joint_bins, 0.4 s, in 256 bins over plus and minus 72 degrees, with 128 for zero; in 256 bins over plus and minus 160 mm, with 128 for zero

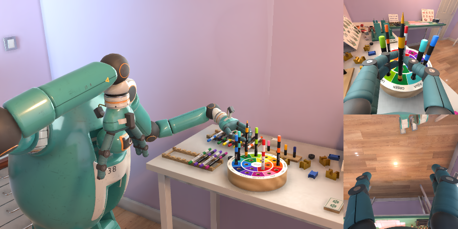R joints 107 77 -60 128 122 -99 0, 302 -189 334, 0 0 -100, 18 98 0, 126, tips 0 -75 146, 12 74 147, -12 74 147. L joints 1 37 43 88 107 -75 19, 412 508 136, 80 -55 -22, -57 -82 -2, 8, tips 0 13 145, 12 -12 146, -12 -12 147. Torso joints 478. Base. Camera 829 -924 764, -44 84 -33, 89 45 -5

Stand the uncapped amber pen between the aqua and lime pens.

128 128 128 128 128 128 128 255 128 128 128 128 128 128 128 128 128 128 127 127 125 128 128 124 0 128 128 128 128 128 128 128 128 128 128 128 128 128
